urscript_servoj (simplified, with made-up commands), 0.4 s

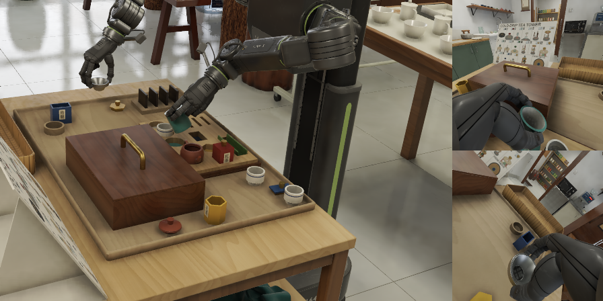R joints 110 35 -122 99 66 -48 69, 594 -123 898, 0 0 -100, 99 16 0, 48, tips 12 8 104, 20 69 106, 5 68 105, -8 35 47, -18 35 43. L joints 110 51 -124 135 32 -72 157, 499 153 915, 41 -45 -79, -73 -69 1, 42, tips 12 -12 104, 20 -67 105, 5 -67 105, -9 -35 47, -18 -35 43. Torso joints 643. Base. Camera 1219 1521 1614, -48 -75 -46, -86 50 9
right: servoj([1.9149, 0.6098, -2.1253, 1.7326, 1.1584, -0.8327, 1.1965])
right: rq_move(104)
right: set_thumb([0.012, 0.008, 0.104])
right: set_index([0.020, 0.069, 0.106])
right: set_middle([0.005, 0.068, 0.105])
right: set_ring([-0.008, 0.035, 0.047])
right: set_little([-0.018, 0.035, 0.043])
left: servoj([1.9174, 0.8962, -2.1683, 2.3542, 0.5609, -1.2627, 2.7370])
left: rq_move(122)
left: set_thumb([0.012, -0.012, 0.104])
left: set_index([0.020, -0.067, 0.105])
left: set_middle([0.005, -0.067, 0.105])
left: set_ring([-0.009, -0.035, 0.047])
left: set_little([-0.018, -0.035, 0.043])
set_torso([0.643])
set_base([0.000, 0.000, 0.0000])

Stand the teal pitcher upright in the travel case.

right: servoj([1.9170, 0.6088, -2.1276, 1.7324, 1.1596, -0.8316, 1.1970])
right: rq_move(150)
right: set_thumb([0.013, 0.018, 0.104])
right: set_index([0.020, 0.064, 0.105])
right: set_middle([0.005, 0.063, 0.104])
left: servoj([1.5402, 1.0255, -1.9839, 2.4198, 0.0417, -1.3503, 2.9932])
left: rq_move(169)
left: set_thumb([0.014, -0.034, 0.100])
left: set_index([0.019, -0.055, 0.104])
left: set_middle([0.005, -0.055, 0.103])
set_base([0.000, 0.000, 0.0001])
